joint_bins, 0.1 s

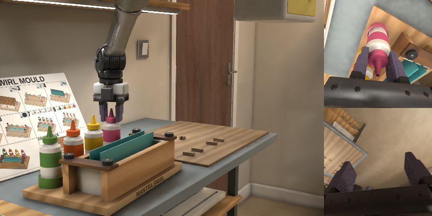R joints 32 131 -38 130 118 -70 40, 250 -500 536, 0 0 -100, -49 -87 0, 94. L joints 12 87 -60 107 69 -46 -37, 282 529 150, 0 0 -100, -90 -44 0, 35. Torso joints 760. Base. Camera -618 1446 388, 60 -78 -16, -79 -61 0

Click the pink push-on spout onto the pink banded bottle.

128 128 128 128 128 128 128 255 128 127 128 127 127 128 129 73 128 128 128 128
